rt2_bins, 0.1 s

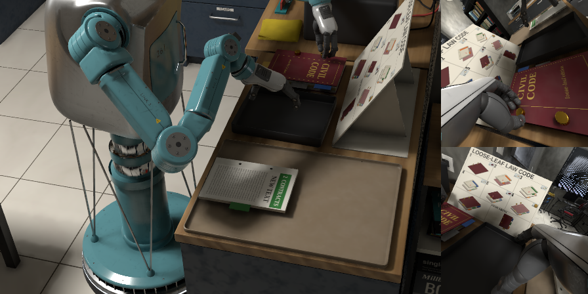R 443 -20 103, 1 33 -94, 100 -4 0, 96, tips 15 -12 123, 21 106 124, 4 106 125. L 509 325 53, 0 0 -100, -64 77 0, 21, tips 15 -30 123, 24 -66 125, 6 -67 125. Base. Camera 806 -1446 1143, -27 73 -63, 95 30 -5

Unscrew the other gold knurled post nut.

0 128 128 128 128 128 128 0 128 128 128 128 128 128 128 128 128 128 127 127 128 128 119 207 128 128 128 128 129 128 128 130 128 128 128 128
